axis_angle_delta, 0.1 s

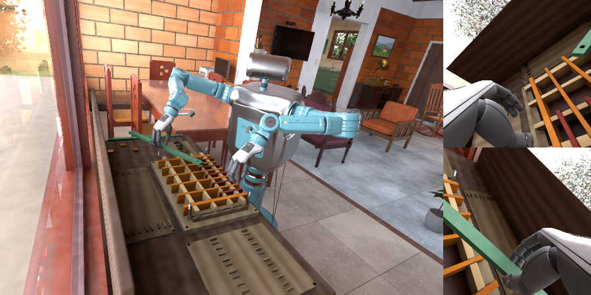R 626 -148 127, -1 0 -100, 99 12 -1, 19, tips 15 29 124, 24 62 125, 7 63 125. L 574 248 138, 0 0 -100, -100 7 0, 40, tips 15 -19 124, 23 -74 125, 6 -74 125. Base. Camera 1230 682 586, -71 -58 -40, -67 73 13

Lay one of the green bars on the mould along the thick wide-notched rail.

right position: 1.9 5.3 -0.1; rotation: 0.00 -0.05 -1.00 9.5; gripper: 0.4; thumb: 0.1 1.6 -0.4; index: -0.1 -0.8 -0.2; middle: -0.1 -0.8 -0.3
left position: 4.4 -2.2 0.5; rotation: -0.11 -0.01 -0.99 4.5; gripper: 4.0; thumb: 0.0 0.0 0.0; index: 0.0 0.0 0.0; middle: 0.0 0.0 0.0
